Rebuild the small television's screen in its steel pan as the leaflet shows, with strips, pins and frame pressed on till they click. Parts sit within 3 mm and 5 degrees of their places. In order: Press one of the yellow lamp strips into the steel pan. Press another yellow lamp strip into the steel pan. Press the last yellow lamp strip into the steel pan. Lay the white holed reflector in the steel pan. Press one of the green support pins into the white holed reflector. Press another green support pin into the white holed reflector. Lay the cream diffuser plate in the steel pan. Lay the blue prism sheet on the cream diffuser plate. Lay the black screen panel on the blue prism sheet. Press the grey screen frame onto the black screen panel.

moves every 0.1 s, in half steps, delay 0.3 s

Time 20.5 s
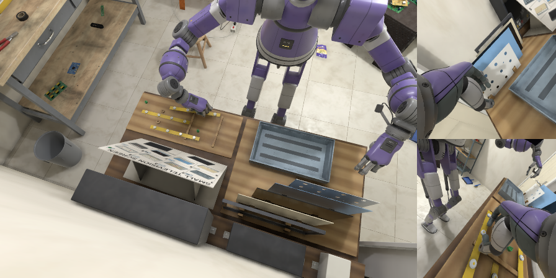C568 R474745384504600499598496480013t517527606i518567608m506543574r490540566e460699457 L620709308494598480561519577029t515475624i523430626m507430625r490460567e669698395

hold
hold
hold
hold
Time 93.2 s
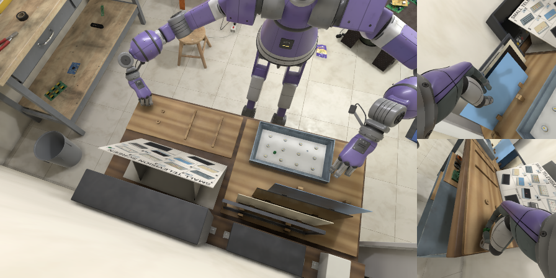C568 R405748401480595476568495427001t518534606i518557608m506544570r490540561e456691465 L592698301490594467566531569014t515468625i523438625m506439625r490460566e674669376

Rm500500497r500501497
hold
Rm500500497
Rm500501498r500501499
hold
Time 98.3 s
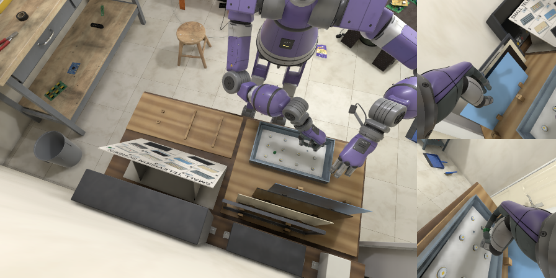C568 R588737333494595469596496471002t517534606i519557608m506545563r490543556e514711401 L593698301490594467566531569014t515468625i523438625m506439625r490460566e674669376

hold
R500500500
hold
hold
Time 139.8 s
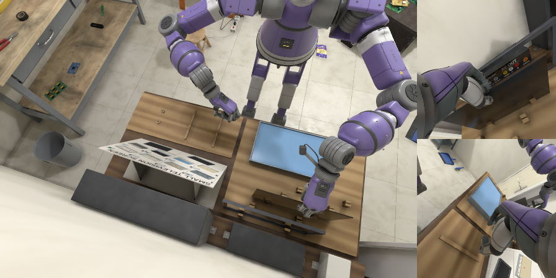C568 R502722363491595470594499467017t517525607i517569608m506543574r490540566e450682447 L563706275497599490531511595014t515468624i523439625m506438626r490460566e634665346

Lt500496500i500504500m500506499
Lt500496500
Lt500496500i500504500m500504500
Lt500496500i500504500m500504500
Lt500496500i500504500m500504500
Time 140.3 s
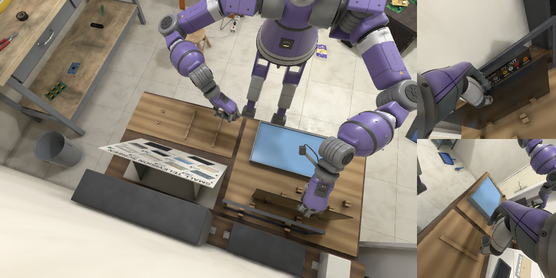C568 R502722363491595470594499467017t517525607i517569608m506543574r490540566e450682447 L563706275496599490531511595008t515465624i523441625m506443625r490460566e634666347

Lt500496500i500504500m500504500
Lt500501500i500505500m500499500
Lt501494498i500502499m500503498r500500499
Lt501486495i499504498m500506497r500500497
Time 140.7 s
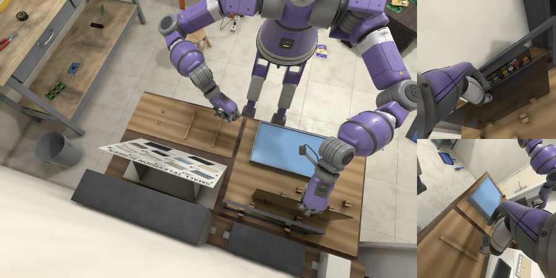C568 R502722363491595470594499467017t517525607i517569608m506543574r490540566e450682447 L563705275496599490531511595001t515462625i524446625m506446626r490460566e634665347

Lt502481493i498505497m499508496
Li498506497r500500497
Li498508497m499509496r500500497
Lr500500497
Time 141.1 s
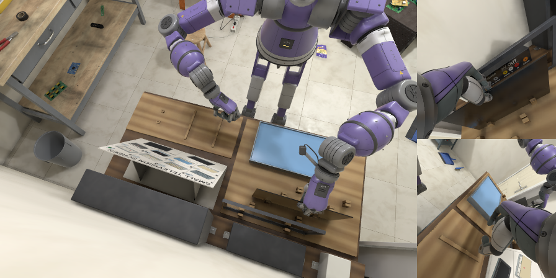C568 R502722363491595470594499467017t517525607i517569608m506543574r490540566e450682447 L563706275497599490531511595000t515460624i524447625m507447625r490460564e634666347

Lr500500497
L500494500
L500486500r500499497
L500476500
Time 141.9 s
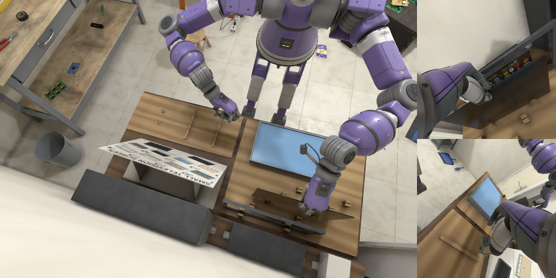C568 R502722362491595470594499467017t517525607i517569608m506543574r490540566e450682447 L563703275497599490531511595000t515460624i523447625m506447625r490459557e634665346

L507452534504496500500r500499499
L512472560507492498500e528484506
L515494582511488498500e534492511
L518506590513486499500e536498513
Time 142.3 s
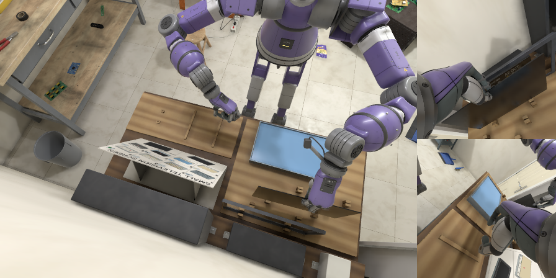C568 R502722362491595470594499467017t517525607i517569608m506543574r490540566e450682447 L564691278497600491529510595000t515460624i523447625m506448625r490458556e636660346

L519508592513488499500e533500514
L519508594512488496500e529500513
L519506594514488497500e524500511
L519508594514486497500e522502510
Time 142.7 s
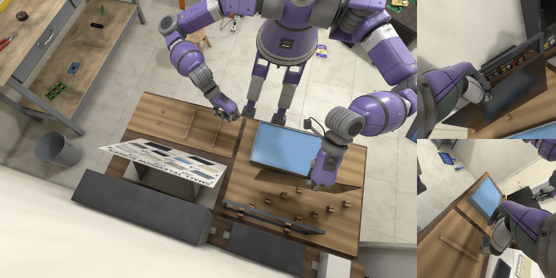C568 R502722362491595470594499467017t517525607i517569608m506543574r490540566e449682447 L567691294498600497522503598000t515460624i523447625m506448625r490457556e641659348

L518508596513486499500e520502509
L517508592513488499500e516502508
L518508585513488499500e512502507
L514506571511490498500e508500503
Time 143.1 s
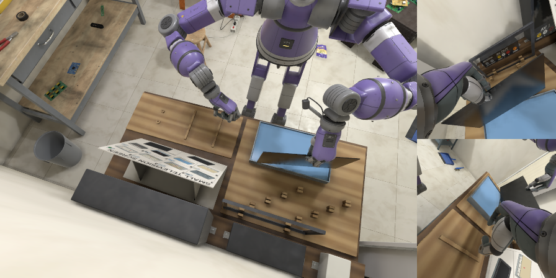C568 R502722362491595470594499467017t517525607i517569608m506543574r490540566e450682447 L572693317500600506512494599000t515460624i523447625m506448625r490457556e648659351

L510504555510492497500
L507504539
L504500525504498500500
L503500514
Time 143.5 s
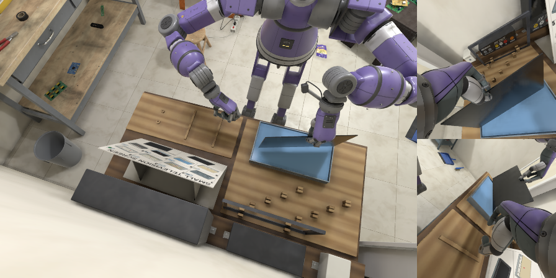C568 R502722363491595470594499467017t517525607i517569608m506543574r490540566e449682447 L575694331500599513505487599000t515460624i523447625m506448625r490457556e650659352

hold
hold
hold
hold
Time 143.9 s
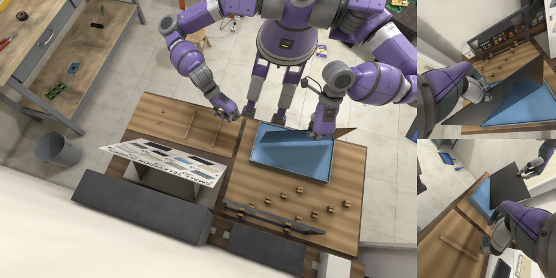C568 R502722362491595470594499467017t517525607i517569608m506543574r490540566e449682447 L576695335500599515503485599000t515460624i523447625m506448625r490457556e650660352

hold
L500500500
hold
hold
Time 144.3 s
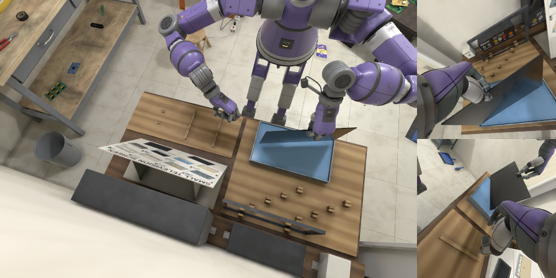C568 R502722362491595470594499467017t517525607i517569608m506543574r490540566e449682447 L576695335500599515503485599000t515460624i523447625m506448625r490457556e650660352

hold
L499500502
L499500504500502500500
L495504507500506500500
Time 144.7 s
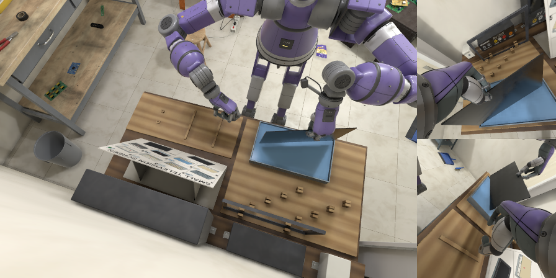C568 R502722362491595470594499467017t517525607i517569608m506543574r490540566e449682447 L576695335500599515504485599000t515460624i523447625m506448625r490457556e650660352

L495506509500510500500
L494508511500510500500
L497508509500508500500t501484494
L498510506
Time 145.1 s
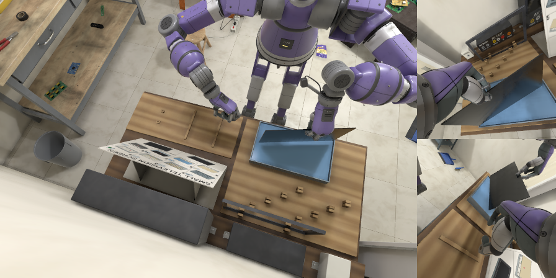C568 R502722362491595470594499467017t517525607i517569608m506543574r490540566e449682447 L575696336501599515506485599000t515460624i523447625m506448625r490457556e650660352

L499512504
L500508506500504500500
L502504511500508500500
L504500518500510500500
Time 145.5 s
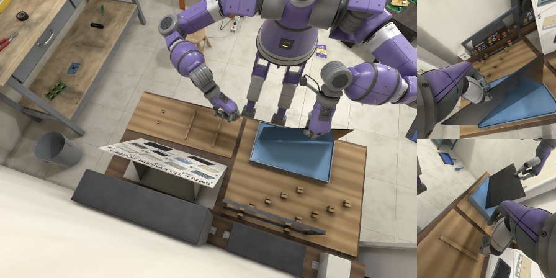C568 R502722362491595470594499467017t517525607i517569608m506543574r490540566e449682447 L574698338502599515511485598000t515460624i523447625m506448625r490457556e651662352

L504498523500514500500
L505498527500518500500
L504500529502518501500
L504500529502516501500
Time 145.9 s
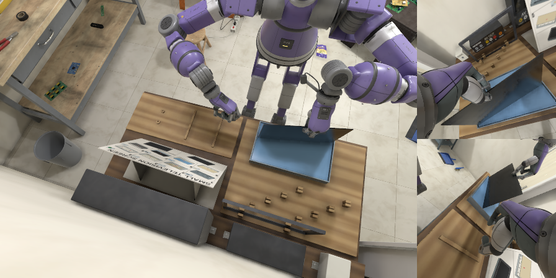C568 R502722362491595470594499467017t517525607i517569608m506543574r490540566e449682447 L575699341503599515518485597000t515461624i523447625m506448625r490457556e653662354

L504498525500514500500
L503498520500512500500
L502498518500510500500
L502502511502508501500
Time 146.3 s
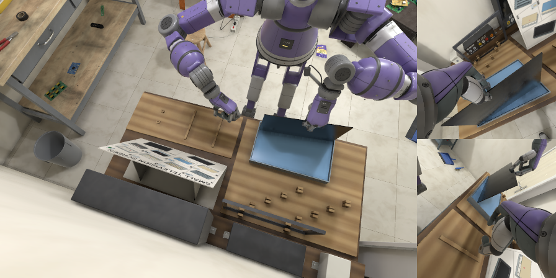C568 R502722362491595470594499467017t517525607i517569608m506543574r490540566e449682447 L576699347504599514530485594000t515461624i523447625m506448625r490457556e655662355

L502504505
L499504502
L499502502501500498500
hold
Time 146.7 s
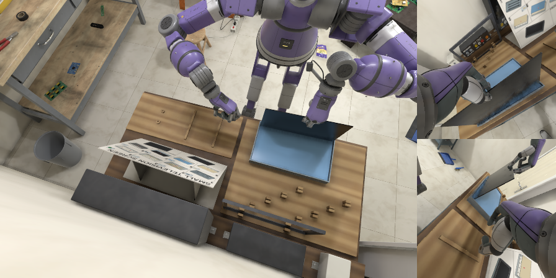C568 R502722362491595470594499467017t517525607i517569608m506543574r490540566e449682447 L576699349505599515535485593000t515461624i523447625m506448625r490457556e657662356

hold
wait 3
L498502495504500500500t500491497i499504498m500503498
L497502490510498497500t501500500i500501500m500501500
L494502481512498496500t500501500i500499500m500499500
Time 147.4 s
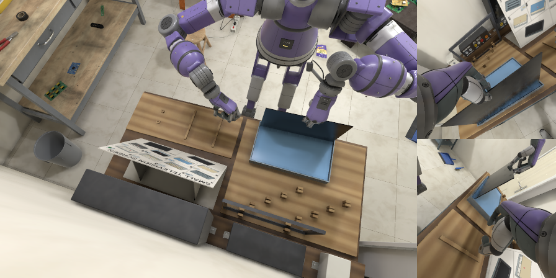C568 R502722363491595470594499467017t517525607i517569608m506543574r490540566e449682447 L577699350505599515535484592000t515461624i523447625m506448625r490457556e657662356

L490506471512500496500
L487512459514500497500i500499500m500499500e484498490
L486516452514500497500
L483522447512500496500t500505500i500494500m500493500r500500501
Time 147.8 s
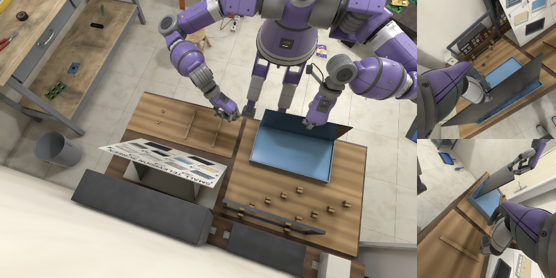C568 R502722363491595470594499467017t517525607i517569608m506543574r490540566e449682447 L576699347507597521533478592001t515463625i523446625m506448625r490457556e655662355

L484530445510500497500t500503500i500496500m500495500r500501503
L484538445505500498500t500507500i500492500m500491500r500501505
L485544448t500502500i500497500m500497500r500501505
L486552452t500506499i500492499m500494500r500501505
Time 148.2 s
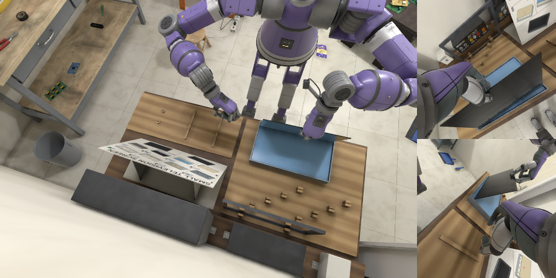C568 R502722363491595470594499467017t517525607i517569608m506543574r490540566e449682447 L572703337510595531533467589007t515465625i523443625m506443625r490457556e650663352

L487558455t500502500i500496500m500498500r500501505
L489560462t500507500i500491499m500493500
L491560471t500504500i500495500m500496500
L492560476t500508500i500490499m500491499e489518500
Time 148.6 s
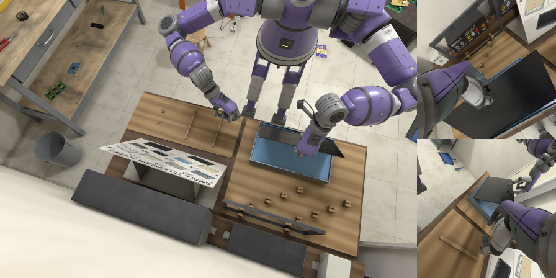C568 R502722363491595470594499467017t517525607i517569608m506543574r490540566e449682447 L570711328511594533533465588017t515469624i524436625m506437625r490459562e646666351

L493556478t500507500i500491499m500491499
L495548483m500495500
L498540489i500497500
L498528493i500501501m500502500
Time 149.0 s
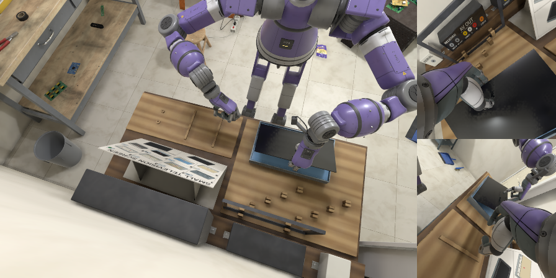C568 R502722362491595470594499467017t517525607i517569608m506543574r490540566e449682447 L568724321511594533533466588032t515476624i524426625m506430625r490459565e643671351

L498518495i500505501
L499508497i500506501m500502500
L500502500m500502500
L499498497i500503500
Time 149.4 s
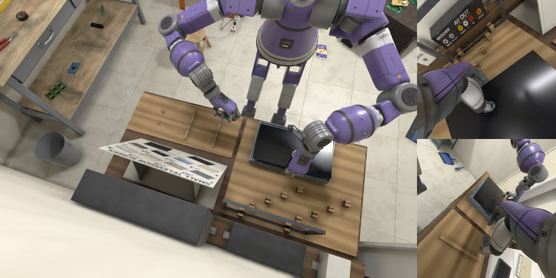C568 R502722362491595470594499467017t517525607i517569608m506543574r490540566e449682447 L567733318511594533533466588044t515481624i524420624m506424625r490459565e641675351

L497498490i500503500m500502500
L496498488
L496498488
L499498491m499500500
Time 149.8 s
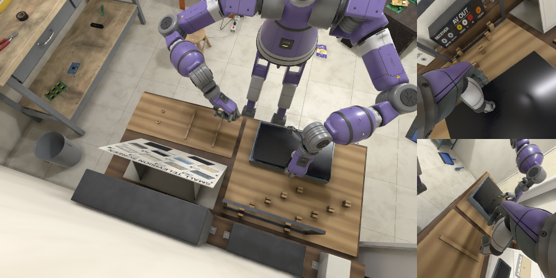C568 R502722363491595470594499467017t517525607i517569608m506543574r490540566e449682447 L567734317511594532533466588041t515481624i524425625m506426625r490459565e640675351

Li500499500m500499500
L500500500
hold
hold
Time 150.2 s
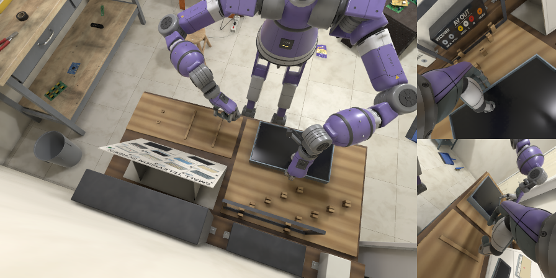C568 R502722363491595470594499467017t517525607i517569608m506543574r490540566e449682447 L566734315511594532533466588039t515481624i524427625m506427626r490459565e639675351

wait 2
L500494500497500503500
L500488500492500504500
L500476500483500506500
L501466498474500507500
L500458500468498512500
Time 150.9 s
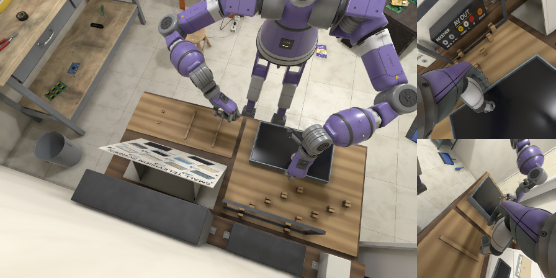C568 R502722362491595470594499467017t517525607i517569608m506543574r490540566e449682447 L566733315510594531533467588040t515481624i524426625m506426626r490459565e639675351

L500456500464498512500t500497500i500503500m500503500
L499456497462498511500i500502500m500502500
L494458493464500512500t501491499i499504500m500505499r500500499
L488466485464500512500t500499500i500501500m500501500r500500501e516500510
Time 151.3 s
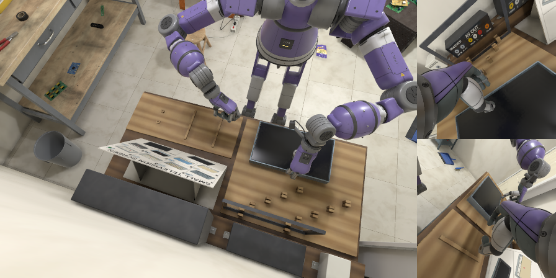C568 R502722362491595470594499467017t517525607i517569608m506543574r490540566e449682447 L566726314503599512534488593040t515481624i524426625m506426626r490459565e647674353

L485474477464498512500t501494499i500504499m500504499r500500499e506506507
L480478473463498514500t500502500i500501500m500499500r500500501e500514504
L477482470463500514500
L478480468462500511500m500499500
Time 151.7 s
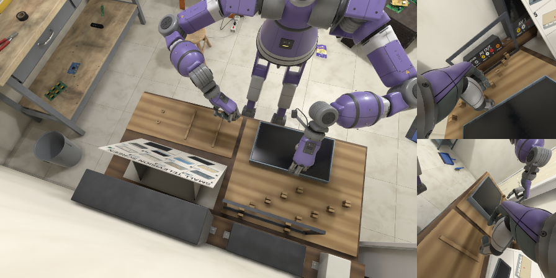C568 R502722363491595470594499467017t517525607i517569608m506543574r490540566e450681447 L564717311494599485533517593031t515475624i523429625m506430625r490459566e650674356

L478480468462498511500i500499500
L478484468462498511500
L476484468461500513500
L476482466461500513500e482526504
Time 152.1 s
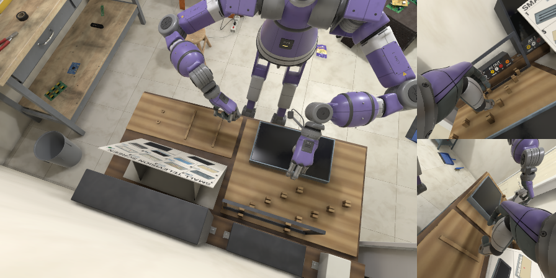C568 R502722363491595470594499467017t517525607i517569608m506543574r490540566e449682447 L559713304486590459530544585031t515477624i523430625m506429625r490459566e648679356

L476482468461498513500e478524502
L476484466462498511500
L476486466464500512500
L476484466461500513500
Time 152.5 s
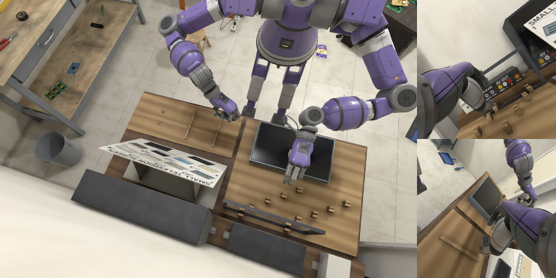C568 R502722363491595470594499467017t517525607i517569608m506543574r490540566e449682447 L554708296478574436524568570032t515477624i523429625m506430625r490459566e644685357

L476482466461498513500
L476484466462498511500
L476484466464498512500e453516494
L478486468465500513500
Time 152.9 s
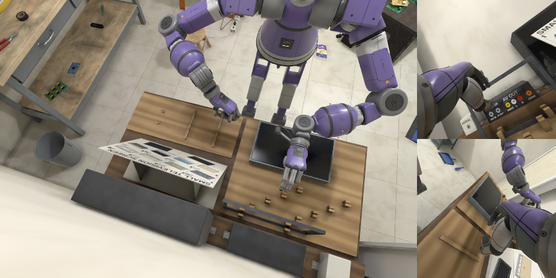C568 R502722363491595470594499467017t517525607i517569608m506543574r490540566e450682447 L548704288473552419516586549032t515477624i523429625m506430625r490459566e637691358

L481486472468500512500
L486490480476500506500
L491494488486500503500
L496496494
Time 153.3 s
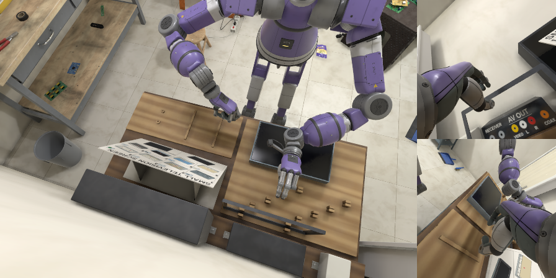C568 R502722363491595470594499467017t517525607i517569608m506543574r490540566e449682447 L544701282470530409509595529032t515477624i523429625m506430625r490459566e630694357

L498498499497500501500
L500500500
hold
hold
